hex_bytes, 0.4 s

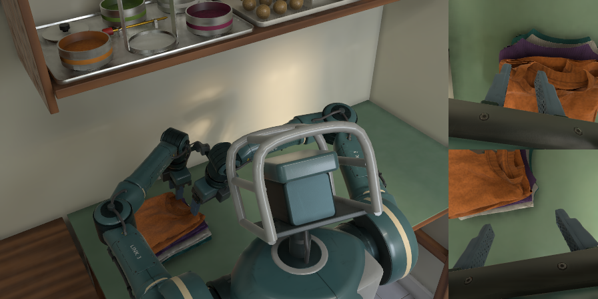R -78 896 981, -24 92 30, 77 -1 63, 85. L -181 959 1107, -10 98 19, 48 21 -85, 34. Base. Camera 1075, -2 59 80, 100 4 0

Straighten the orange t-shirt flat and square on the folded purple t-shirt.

8008008008008008003B080081987C7F881F816B13800800800
